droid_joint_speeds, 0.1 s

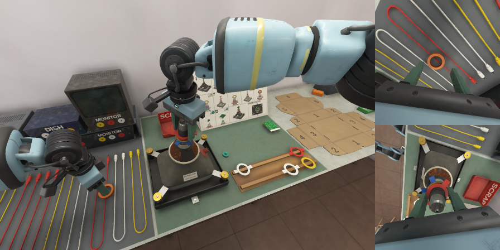R joints 136 8 -105 85 -69 81 -64, 498 9 236, 0 0 -100, 69 72 -1, 51. L joints 114 63 -108 121 -102 74 17, 413 300 60, 0 1 -100, 67 74 1, 67. Torso joints 407. Base. Head 0 44. Camera 196 -1 556, 72 0 -70, -1 -100 0

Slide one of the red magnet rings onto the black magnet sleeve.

[0.00, 0.00, 0.00, -0.01, 0.00, 0.00, -0.01, 0.64, 0.00, 0.00, 0.00, -0.01, 0.00, 0.00, 0.00, 0.40, 0.000, 0.000, 0.000, 0.00, 0.00, 0.00]
